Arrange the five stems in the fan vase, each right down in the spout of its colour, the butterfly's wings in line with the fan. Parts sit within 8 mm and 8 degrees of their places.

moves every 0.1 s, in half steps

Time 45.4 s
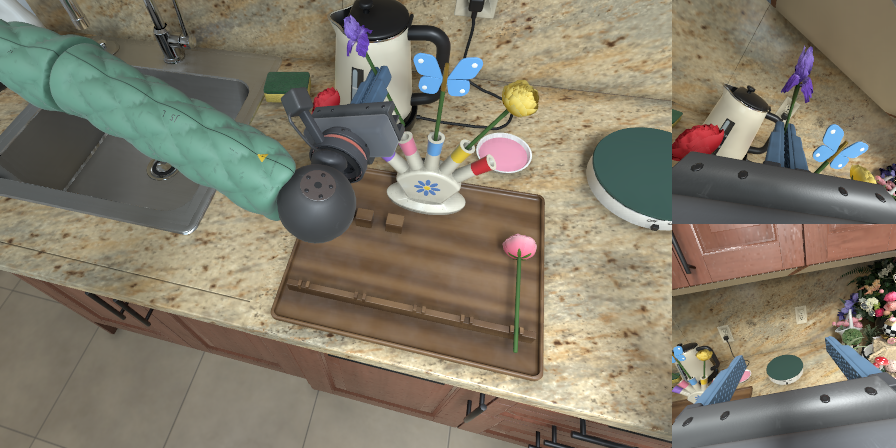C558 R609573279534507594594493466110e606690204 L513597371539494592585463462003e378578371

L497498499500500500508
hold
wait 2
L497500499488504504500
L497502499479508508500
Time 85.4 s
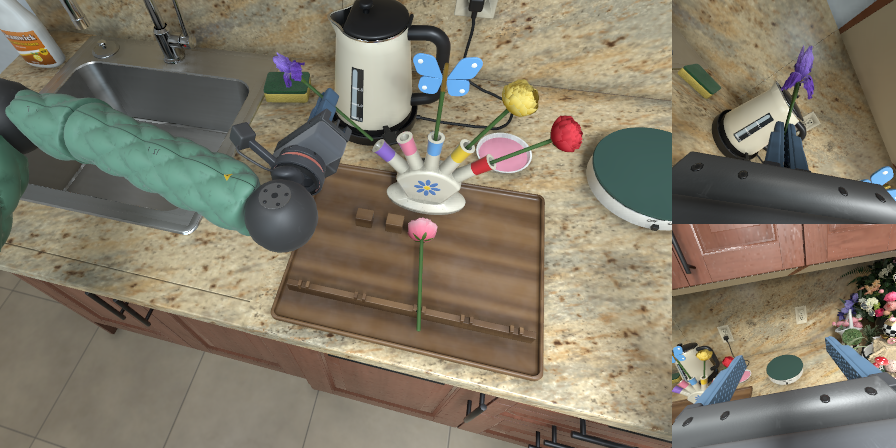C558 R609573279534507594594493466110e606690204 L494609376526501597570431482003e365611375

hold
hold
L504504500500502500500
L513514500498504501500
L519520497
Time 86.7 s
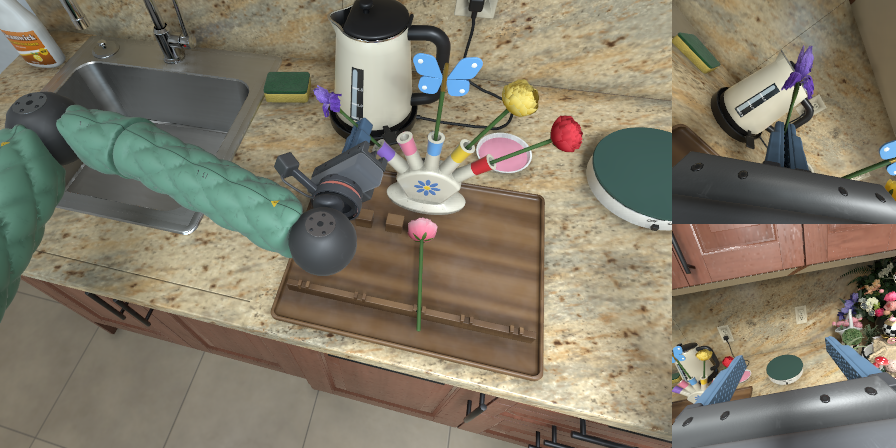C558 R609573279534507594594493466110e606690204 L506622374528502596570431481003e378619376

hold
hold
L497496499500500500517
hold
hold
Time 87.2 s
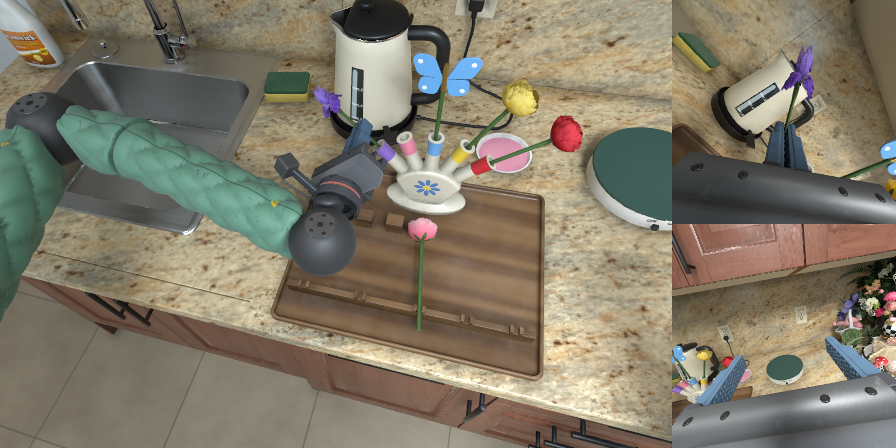C558 R609573279534507594594493466110e606690204 L506623374528502596570431481011e378619376

hold
hold
hold
L494496479500504500500
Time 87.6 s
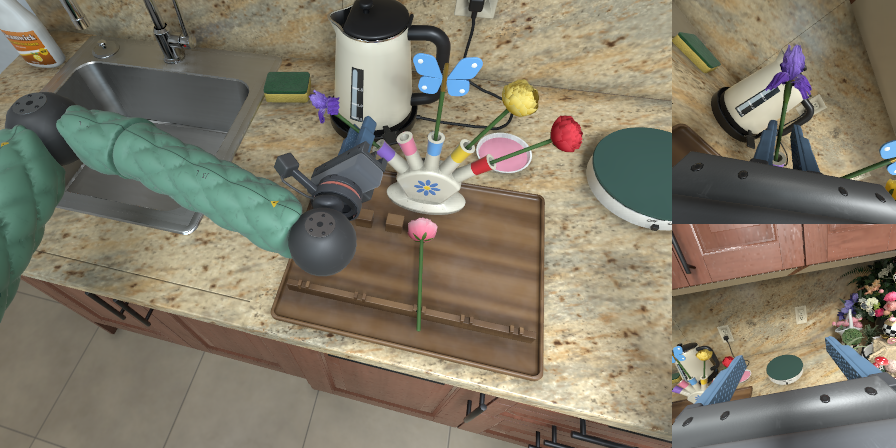C558 R609573279534507594594493466110e606690204 L506623374528502596570431481020e378619376

L490496458498510501500e497496499
L490498449496520500500
L494498452494530501500
L497500454491534504500
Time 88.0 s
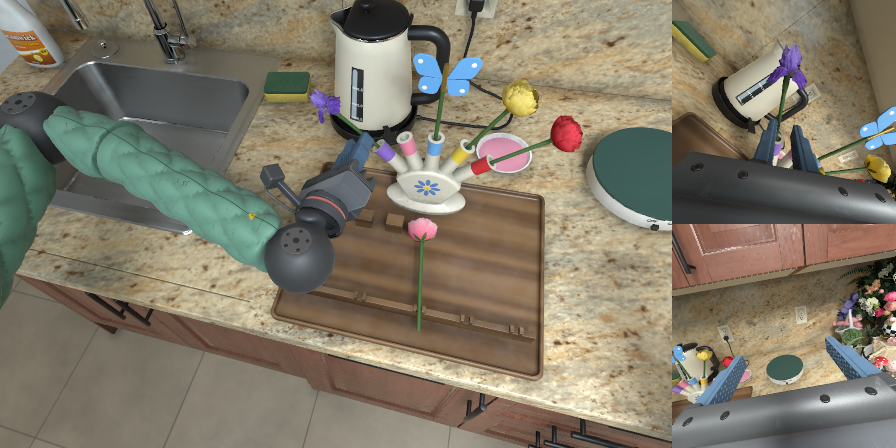C558 R609573279534507594594493466110e606690204 L505623364541505591567431474020e373618376

L498500456489536505500
L503502456487536506500
L503504456487534509500
L504504455485532510500
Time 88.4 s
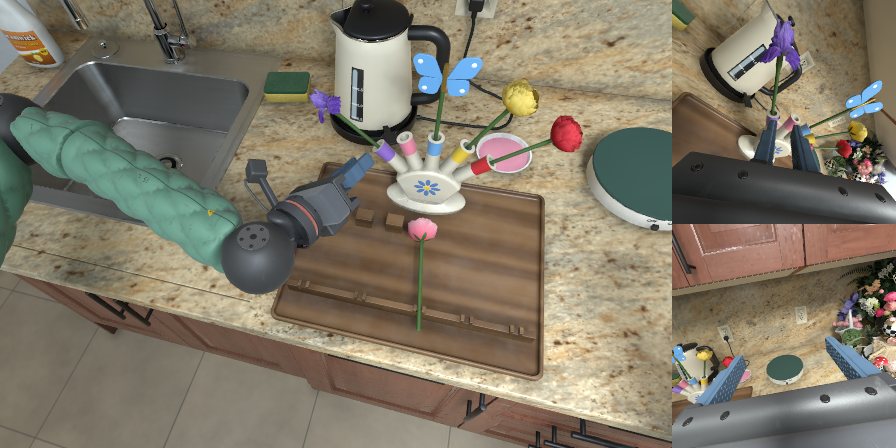C558 R609573279534507594594493466110e606690204 L505623356560514579563431464020e362617375

Re496504502 L504506455485530510500e466484495
L506508454481530512500
L509508455480530514500
L509510460478528513500
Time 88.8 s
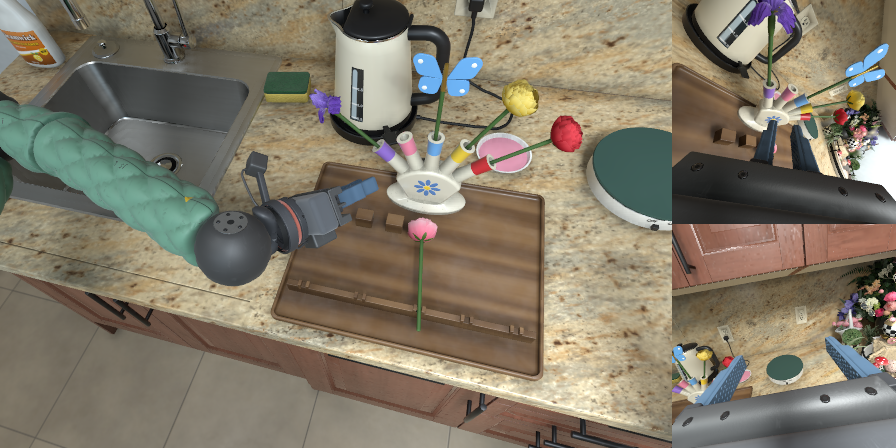C558 R609573279534507594594493466110e606690204 L507626346575531558560432458020e356613374

L510514462476526514500
L511516463474522515500
L513516464474520515500
L513518464471518514500
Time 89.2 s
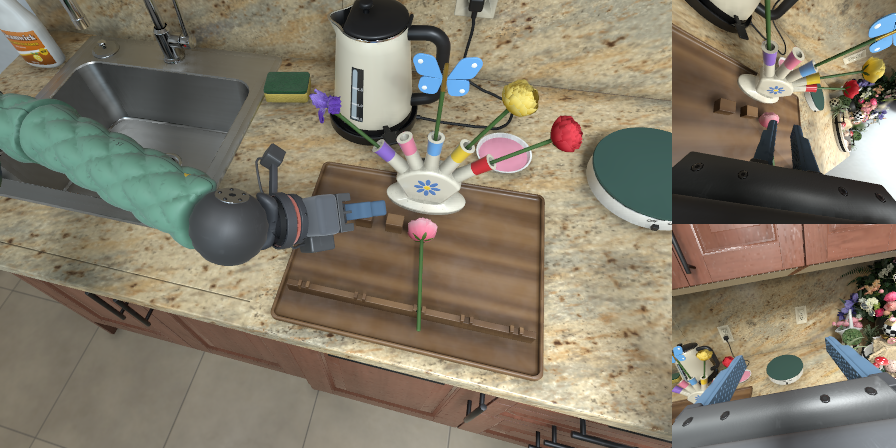C558 R609573279534507594594493466110e606690204 L510630337579549537561431461020e355609373

L513520469470516515500
L512522471470514515500
L512522476469512513500
L512524479466510513500
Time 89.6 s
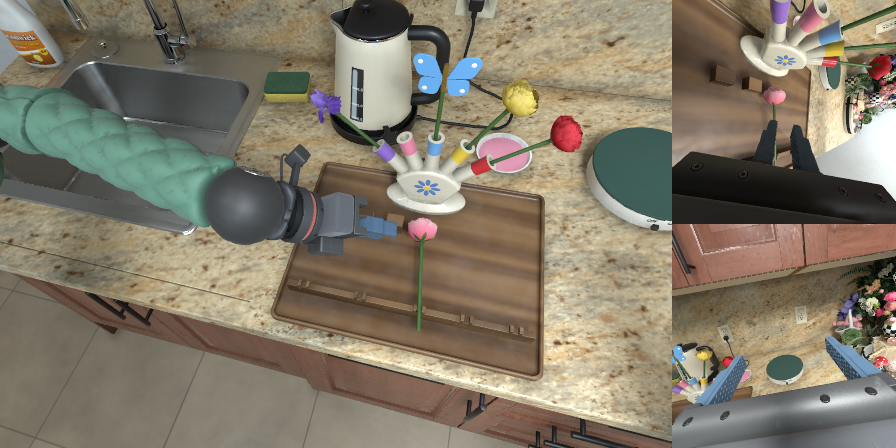C558 R609573279534507594594493466110e606690204 L514635331575564516565430470020e357607374

L512524480465508511500e515506504
L513526482464508509500e515516504
L513526487466506508500
L513528489474502506500
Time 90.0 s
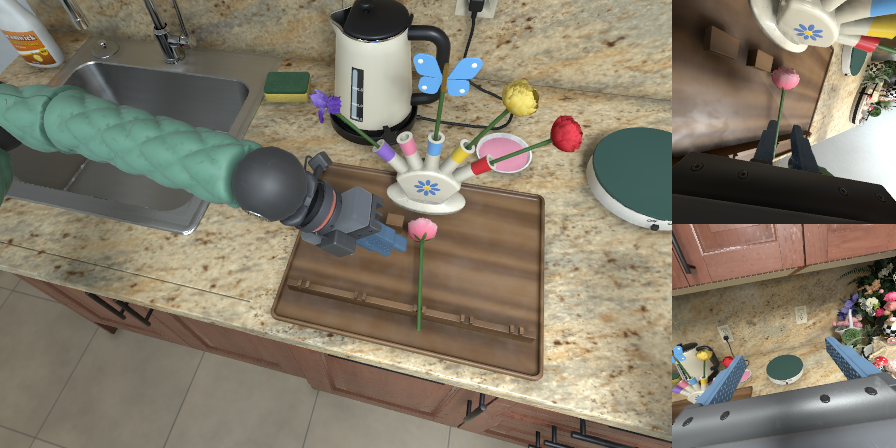C558 R609573279534507594594493466110e606690204 L517641328570571495569430485020e360609374

L512526492482502505500
L504516496490502503500
hold
hold
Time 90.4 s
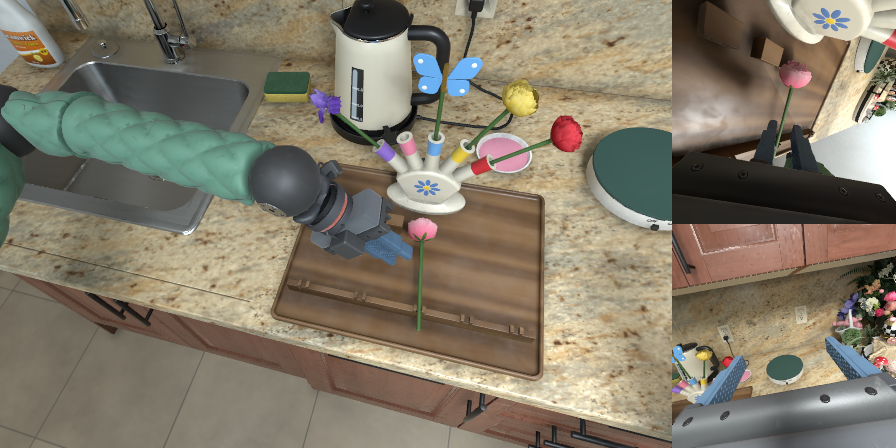C558 R609573279534507594594493466110e606690204 L519645327569572488571430490020e362613375

L497498499
hold
L510508497
L529528495503498501500
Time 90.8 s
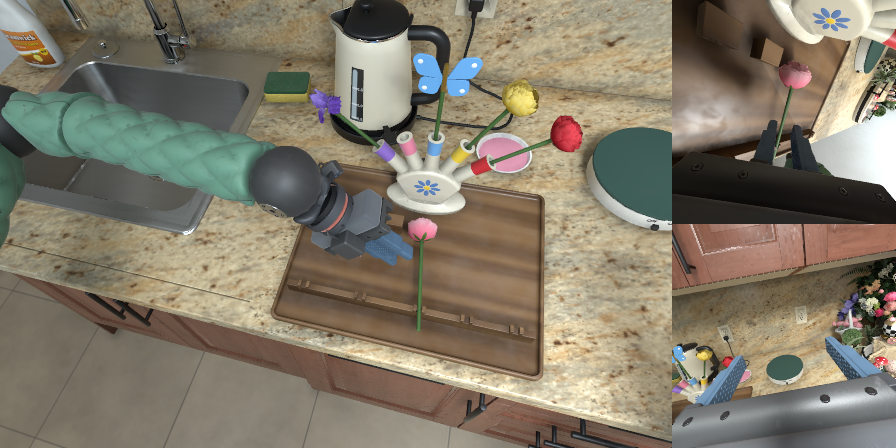C558 R609573279534507594594493466110e606690204 L520646327569572488571430490020e363613375

L538540492
L536538491502500499500
L526528494502500499497
L514514497
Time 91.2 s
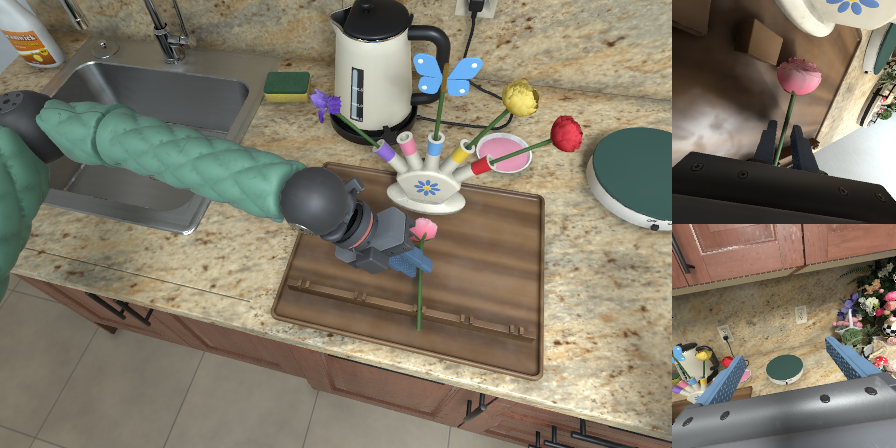C558 R610573279534507594594493466110e606690204 L527654326568572489571431489020e372618376

L505504497502500499496
L498500496500500500497
L496498497
hold
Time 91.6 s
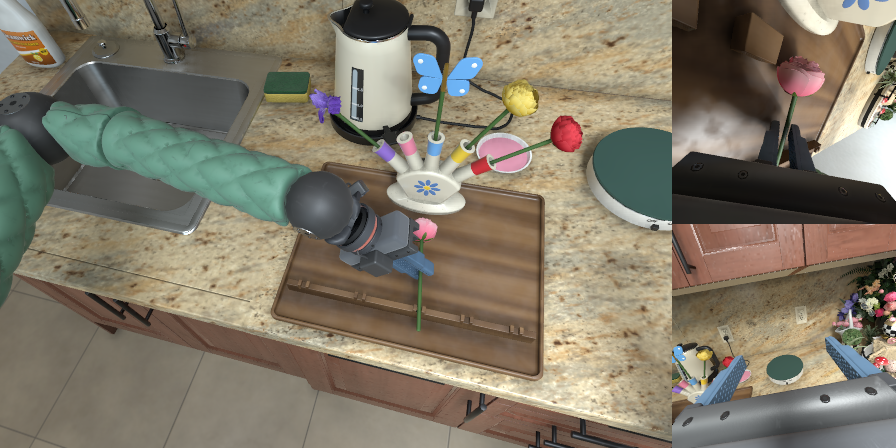C558 R609573279534507594594493466110e606690204 L528655325568572489571431489014e373619376

L499496498500500500497
hold
L497496499499500498497
hold
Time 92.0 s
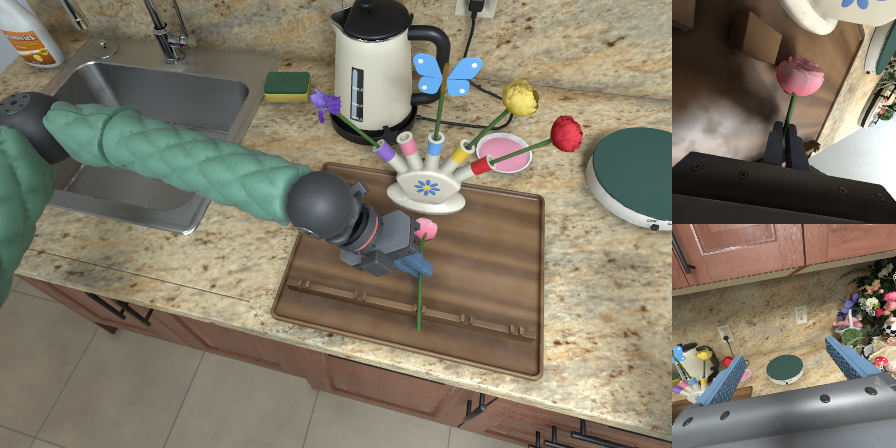C558 R609573279534507594594493466110e606690204 L528655325568572489571431490006e373619376

L497498499502500499497
hold
hold
hold
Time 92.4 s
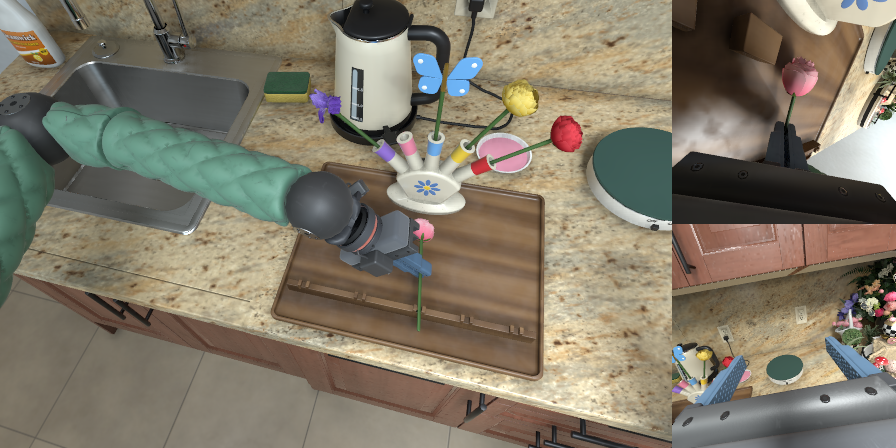C558 R609573279534507594594493466110e606690204 L528655326569572489571431489003e373619376

L497484499
L496468502504500498508
L493450508514496497500
L490440516526490494500e500452500
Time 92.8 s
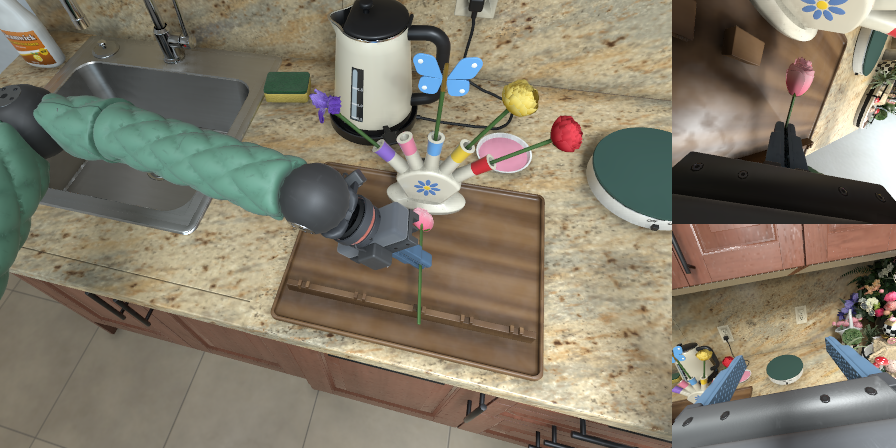C558 R609573279534507594594493466110e606690204 L528648327570571496570430486003e372615376

L487438522532488493500
L485442523534488492500
L485442528534486492500
L482440531534486492500
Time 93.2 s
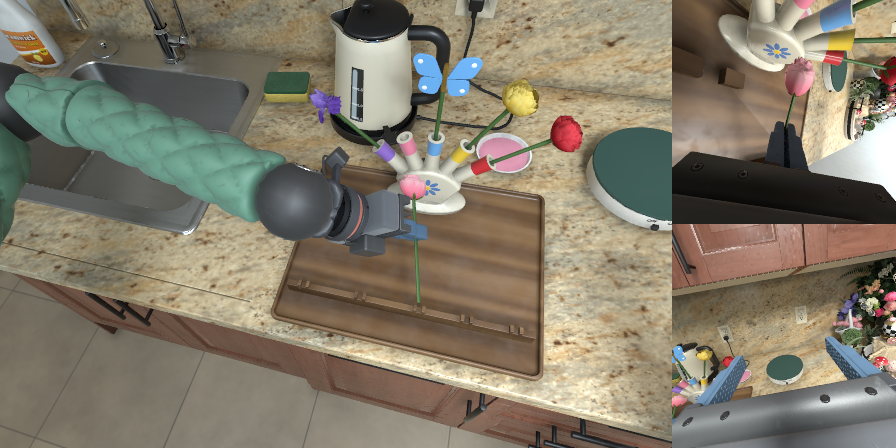C558 R609573279534507594594493466110e606690204 L525635333574565520568431475003e371605375

L482440536532486493500
L480442537532484493500
L479440539532482493500
L479440539532482493500
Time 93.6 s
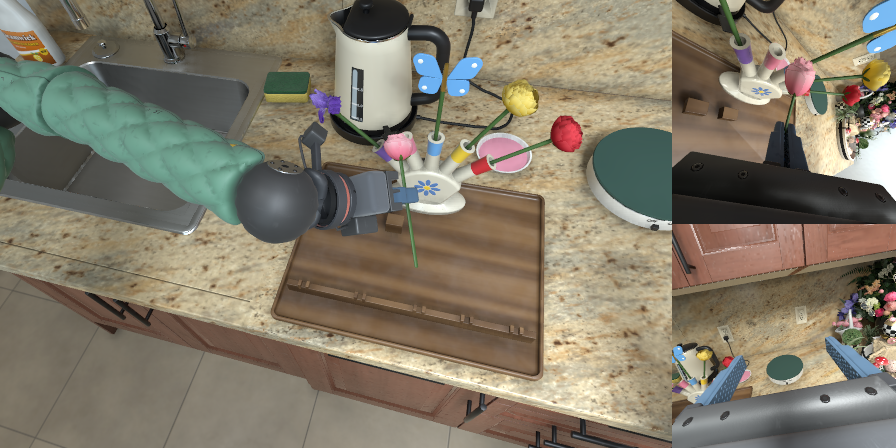C558 R609573279534507594594493466110e606690204 L522623341573553543567434467003e369597374

L479442542533482495500
L477444543531482495500
L479446542531482495500
L479448544532482497500
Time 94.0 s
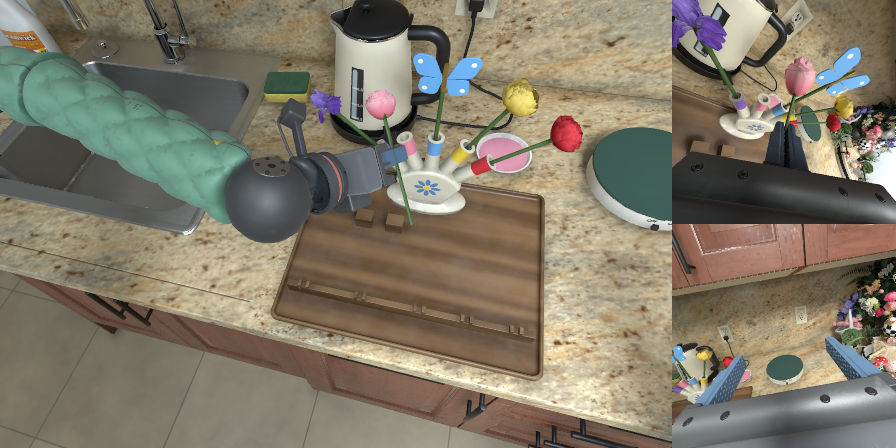C558 R609573279534507594594493466110e606690204 L518612351568538563570440461003e368590373

L481452543530480498500e509470496
L480454541530480498500e513470494
L481460538530480498500e515474495
L482462540530478498500e521480496
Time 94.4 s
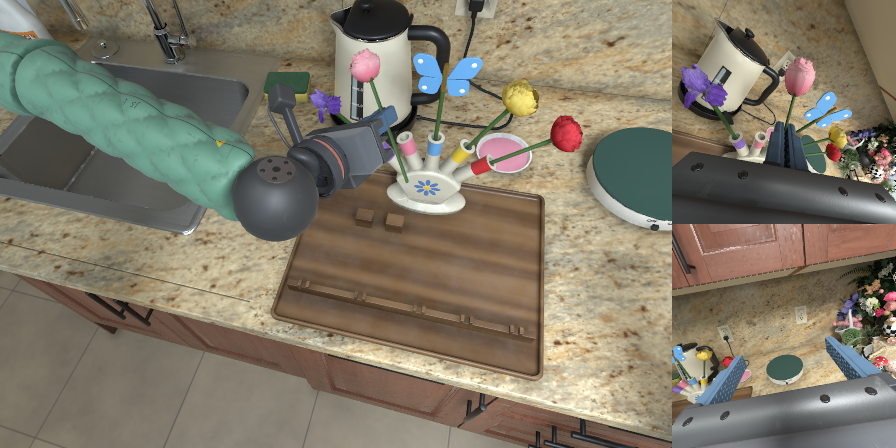C558 R609573279534507594594493466110e606690204 L514603360558521579575448459003e369583372

L486468538530478501500
L488472535530480503500
L491476531530478503500
L494482528528480502500
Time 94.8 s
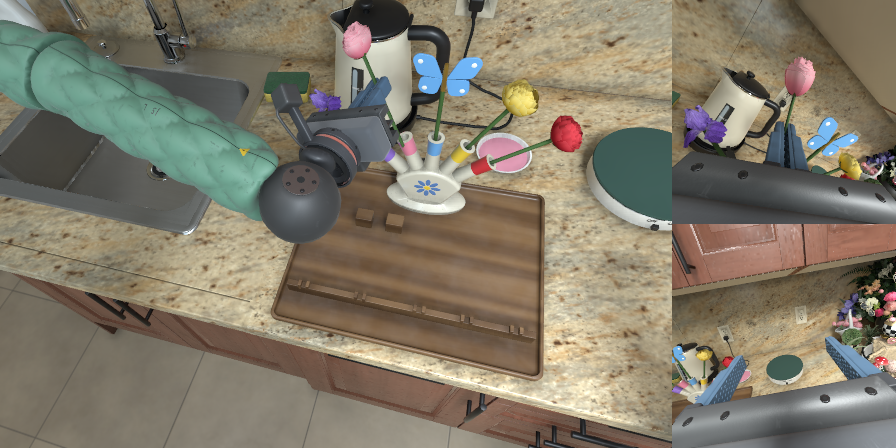C558 R609573279535507594594493466110e606690204 L513598368544502590582458461003e374578371

L496488522521484503500
L496494520514490502500
L498496510507494501500
hold
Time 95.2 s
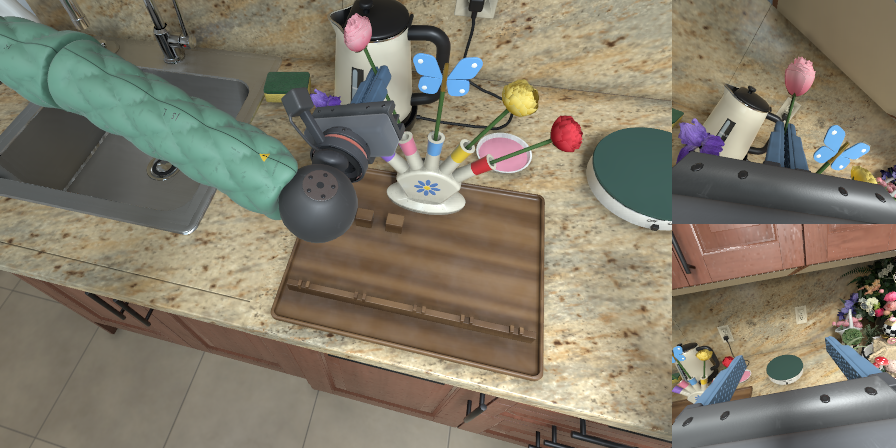C558 R609573279534507594594493466110e606690204 L513597372537494593585463463003e378576370

hold
hold
L499502498496502502500
L500506500495504503500
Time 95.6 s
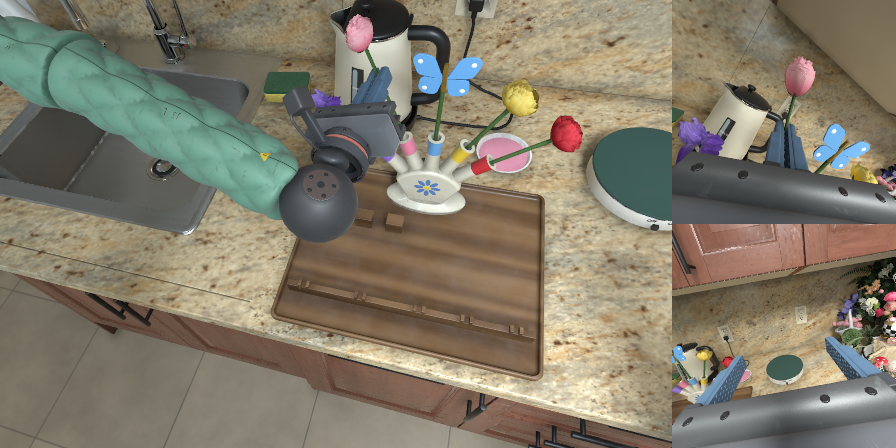C558 R609573279534507594594493466110e606690204 L513597372538496592585463463003e378576370

L502508499496502502500
L503510496
L504516496
L507524496
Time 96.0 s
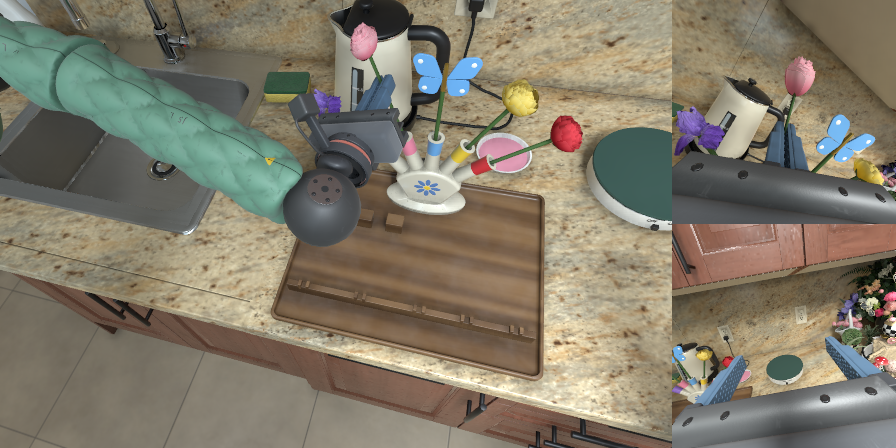C558 R609573279534507594594493466110e606690204 L515601371539497592585463463003e380578371

L513538496e532522506
L517548494e535522507
L516546492e535528507
L513538494
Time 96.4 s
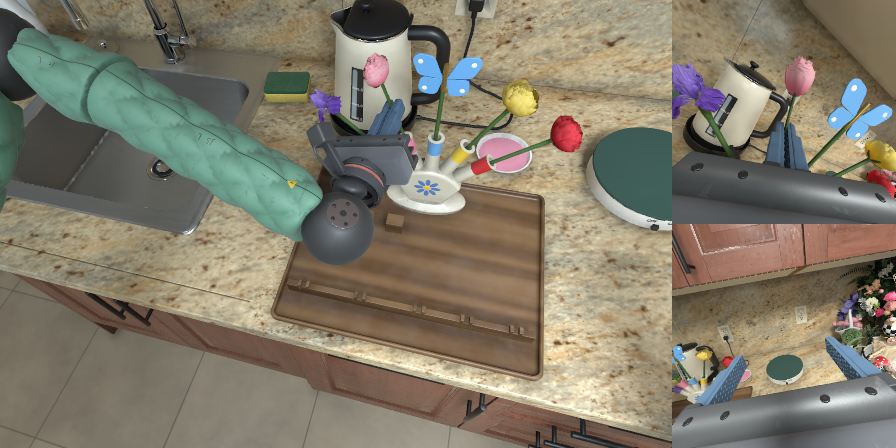C558 R609573279534507594594493466110e606690204 L518611370539497592585463463003e386582372

L505520497
L501510497
hold
hold
hold
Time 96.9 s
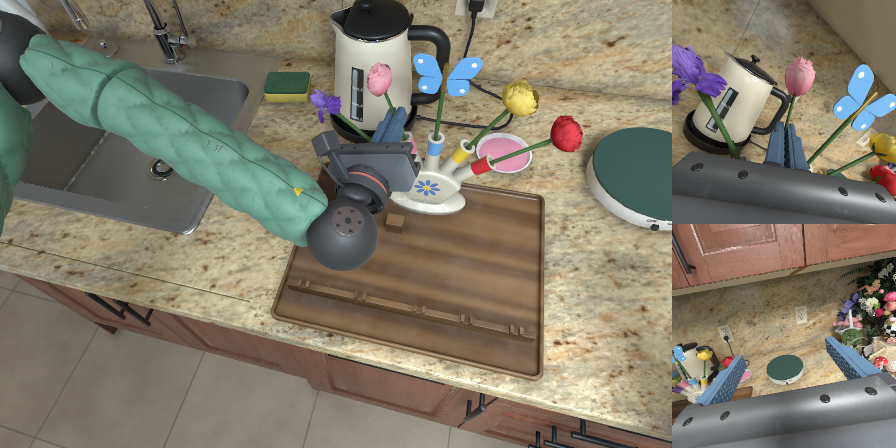C558 R609573279534507594594493466110e606690204 L519613370539497592585463463003e388584372

L497498499500500500517
hold
hold
hold
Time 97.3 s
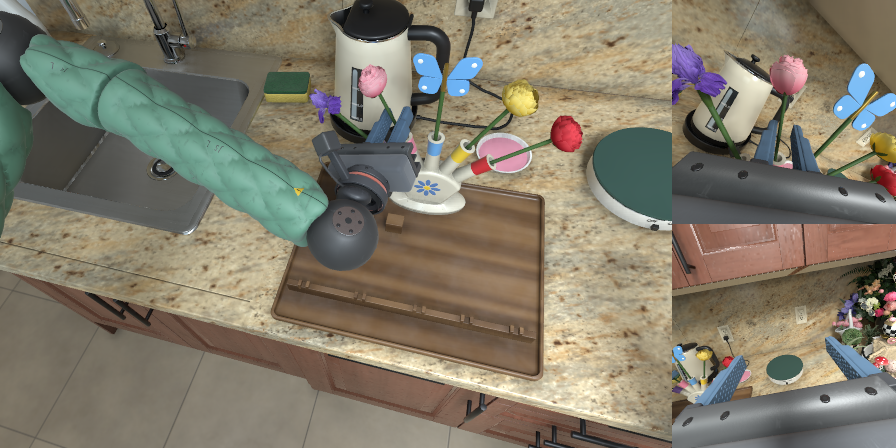C558 R609573279534507594594493466110e606690204 L519614370539497592585463463020e388584372

hold
hold
L491496482
L485494461
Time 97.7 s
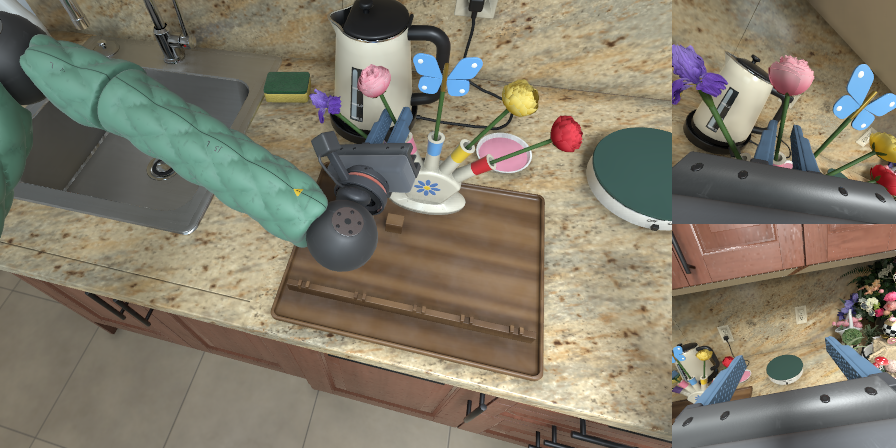C558 R609573279534507594594493466110e606690204 L519614369539497592585463463020e388584372

L477490436
L472484418e523492497
L472478409e530482494
L476472411
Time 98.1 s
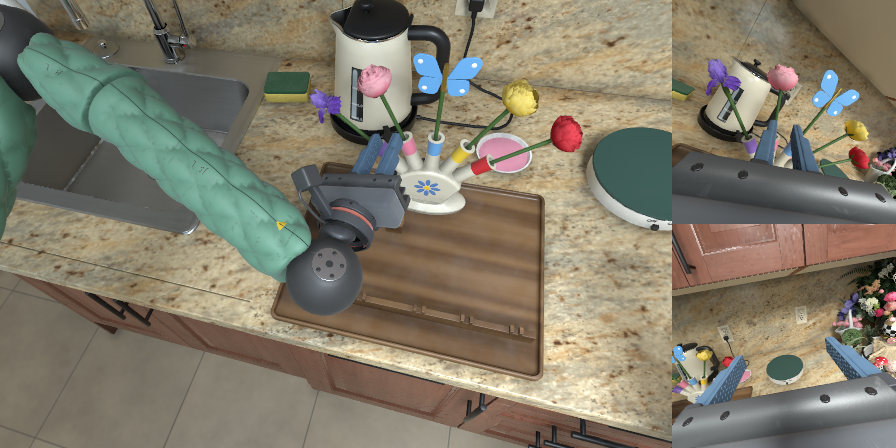C558 R609573279534507594594493466110e606690204 L514611353539497592585463463020e392581371

L479476428
L483482448
L489490474
hold
